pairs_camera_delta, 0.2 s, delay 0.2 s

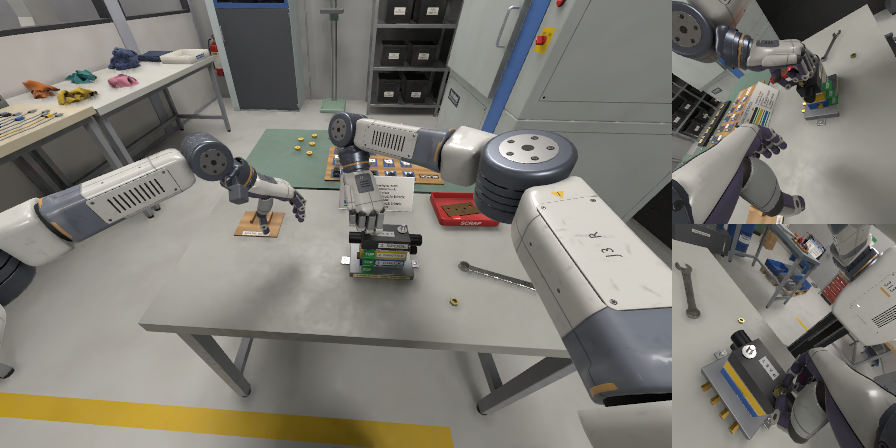R 75 10 593, 0 73 68, 29 65 -70, 5, tips 18 32 106, 18 60 108, 7 43 74, -10 40 66, -21 39 60. L -125 -4 596, 0 73 68, -85 36 -38, 71, tips 15 -4 125, 21 -89 126, 4 -89 126, -12 -90 122, -28 -92 108. Base. Head -2 43. Camera 533, 0 -73 -68

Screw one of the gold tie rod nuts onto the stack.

R: position x=+0 y=+0 z=+1 rotation rx=+0.0 ry=+20.9 rz=+19.3 grip=-5 thumb thumb_x=+0 thumb_y=+3 thumb_z=-2 index index_x=+1 index_y=-6 index_z=-2 middle middle_x=+0 middle_y=+0 middle_z=-3 ring ring_x=+0 ring_y=+0 ring_z=-4 little little_x=+0 little_y=+0 little_z=-3 | L: position x=+0 y=+0 z=+0 grip=+1 thumb thumb_x=+0 thumb_y=+0 thumb_z=+0 index index_x=+0 index_y=+0 index_z=+0 middle middle_x=+0 middle_y=+0 middle_z=+0 ring ring_x=+0 ring_y=+0 ring_z=+0 little little_x=+0 little_y=+0 little_z=+0 | base forward=+0 left=+0 turn_left=+0.0
